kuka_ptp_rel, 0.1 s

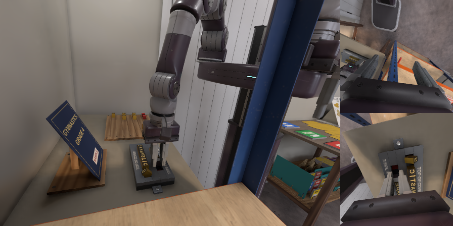R joints -25 56 34 69 0 21 132, 438 -11 888, -1 0 -100, 95 -30 -1, 17. L joints 5 4 20 142 0 14 -5, 269 209 1111, 0 0 -100, 0 100 0, 94. Torso joints 877. Base. Camera 671 307 1166, -60 -74 -30, -79 60 11

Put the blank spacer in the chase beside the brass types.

R: PTP_REL {A1 0.09, A2 0.07, A3 -0.05, A4 -0.06, A5 0.23, A6 0.17, A7 -0.25}
R: GRIP(27.0)
